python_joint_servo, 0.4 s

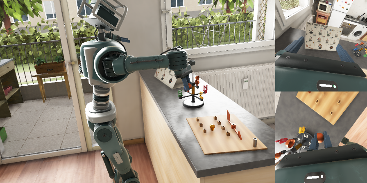R joints 96 38 -97 109 -102 96 125, 461 -179 163, 19 -26 -95, -81 -59 0, 17. L joints -42 44 96 118 104 -73 159, 275 554 371, 95 -7 -29, -7 -100 0, 110. Torso joints 484. Base. Camera -75 -1347 612, 19 92 -33, 97 -23 -9
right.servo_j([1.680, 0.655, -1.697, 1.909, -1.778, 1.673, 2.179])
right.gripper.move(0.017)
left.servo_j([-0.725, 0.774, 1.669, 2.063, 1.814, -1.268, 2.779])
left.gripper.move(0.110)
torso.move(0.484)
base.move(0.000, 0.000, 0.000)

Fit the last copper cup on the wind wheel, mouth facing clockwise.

right.servo_j([1.706, 0.436, -1.642, 1.809, -1.753, 1.668, 1.995])
right.gripper.move(0.000)
left.servo_j([-0.725, 0.775, 1.669, 2.062, 1.814, -1.269, 2.778])
